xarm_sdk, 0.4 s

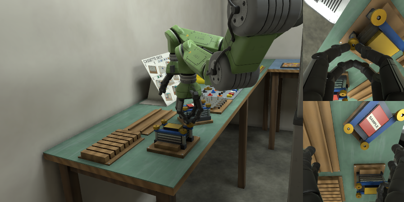R 416 -197 150, 0 0 -100, -100 0 0, 126, tips 18 -80 143, 18 80 143, -18 80 143, -18 -80 143. L 298 -35 102, 5 -7 -100, 78 62 0, 7, tips 19 10 147, 18 -14 147, -18 -5 145, -18 5 145. Base. Camera -89 858 464, 50 -82 -28, -86 -50 -7
right.set_servo_cartesian([416.3, -197.3, 150.2, 179.8, -0.1, -89.8])
right.set_gripper_position(850)
right.move_thumb(18.5, -79.9, 143.4)
right.move_index(18.4, 79.9, 143.4)
right.move_middle(-18.4, 80.1, 143.1)
right.move_ring(-18.4, -80.0, 143.3)
left.set_servo_cartesian([298.3, -35.2, 101.8, -179.8, 5.3, 128.5])
left.set_gripper_position(50)
left.move_thumb(18.6, 9.8, 147.4)
left.move_index(18.4, -13.7, 147.4)
left.move_middle(-18.4, -5.0, 145.0)
left.move_ring(-18.4, 4.7, 145.1)
base.move(0.0, 0.0, 0.0)

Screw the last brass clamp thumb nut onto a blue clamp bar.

right.set_servo_cartesian([416.3, -197.5, 150.2, 179.7, -0.1, -89.8])
right.move_thumb(18.5, -79.8, 143.5)
right.move_index(18.4, 79.9, 143.6)
right.move_middle(-18.4, 79.4, 143.5)
right.move_ring(-18.4, -79.5, 143.9)
left.set_servo_cartesian([280.8, -38.3, 98.3, -179.8, 5.4, 72.8])
left.set_gripper_position(0)
left.move_thumb(18.3, -17.9, 131.4)
left.move_index(18.4, 24.4, 124.3)
left.move_middle(-18.4, 25.5, 125.0)
left.move_ring(-18.4, -26.0, 124.2)
base.move(-0.2, 0.1, 0.0)
